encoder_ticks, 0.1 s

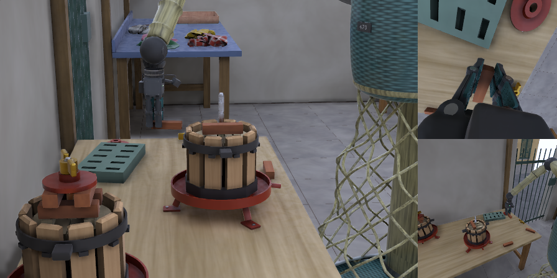R joints 116 46 26 101 -77 -44 70, 710 -397 832, 1 0 -100, -50 -87 0, 25. Torso joints 718. Base. Camera 1421 1436 1363, -42 -86 -29, -90 44 0
3371,2569,2342,3201,1178,1549,2839,25,718,0,0,2048

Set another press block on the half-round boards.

3383,2522,2368,3222,1198,1533,2878,0,718,0,0,2048
